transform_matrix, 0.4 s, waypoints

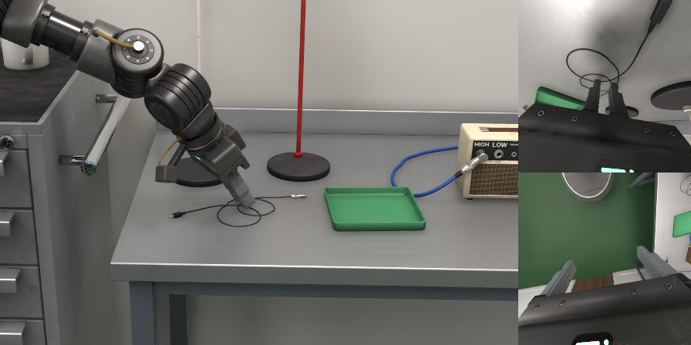R 451 73 468, 0 0 -100, 0 100 0, 110. L 367 571 20, 44 26 -86, -51 86 0, 16. Camera 402 -658 579, -1 92 -39, 100 1 1
right matrix: -1.000 -0.001 0.000 0.451 -0.001 1.000 -0.001 0.073 0.000 -0.001 -1.000 0.468; gripper: 0.110
left matrix: -0.736 -0.514 0.441 0.367 -0.442 0.858 0.263 0.571 -0.513 -0.002 -0.858 0.020; gripper: 0.016

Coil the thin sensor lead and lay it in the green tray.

right matrix: -1.000 -0.001 0.000 0.451 -0.001 1.000 0.000 0.073 0.000 0.000 -1.000 0.468
left matrix: -0.738 -0.514 0.437 0.367 -0.443 0.858 0.262 0.571 -0.510 -0.001 -0.860 0.023; gripper: 0.022
